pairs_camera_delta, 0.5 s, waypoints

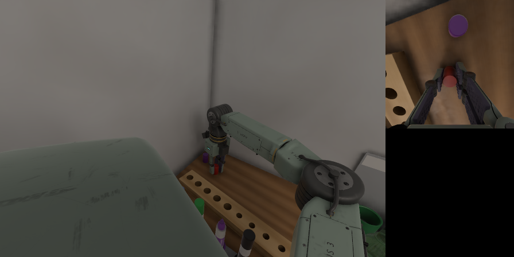R 94 163 762, 0 85 53, 83 -30 48, 23. Base. Camera 1363, 0 -85 -52

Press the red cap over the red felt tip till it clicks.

position x=-98 y=-57 z=-155 grip=-9 | base forward=+0 left=+0 turn_left=+0.0
